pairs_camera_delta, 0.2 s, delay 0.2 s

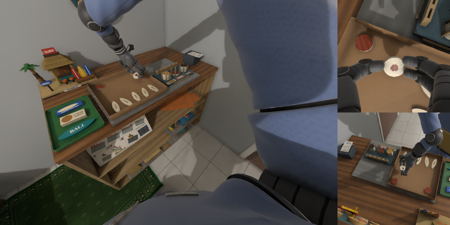R -211 -256 748, 20 34 92, 86 38 -33, 38, tips 0 -31 159, 15 26 158, -15 33 161. Base. Camera 455, 0 -67 -74

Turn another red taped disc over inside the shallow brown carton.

position x=-38 y=-13 z=+4 rotation rx=+14.5 ry=-9.7 rz=-18.7 grip=-15 thumb thumb_x=+0 thumb_y=+4 thumb_z=-2 index index_x=+0 index_y=+0 index_z=+1 middle middle_x=+0 middle_y=-8 middle_z=-2 | base forward=+0 left=+0 turn_left=+0.0
